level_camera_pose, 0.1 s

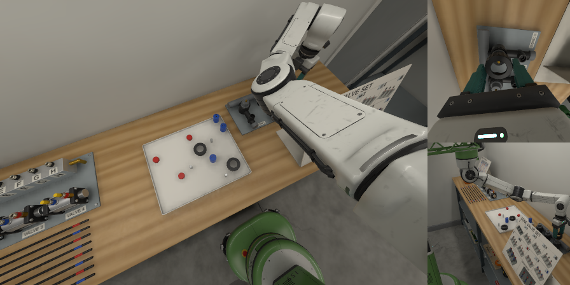R 353 498 518, 0 100 1, 64 1 -77, 58. Base. Head -28 68. Camera 630, 0 93 37, 100 0 0
R588624380500600501564501423058 B500500500 E500500

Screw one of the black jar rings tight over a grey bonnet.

R588625380500600501564501423048 E500499
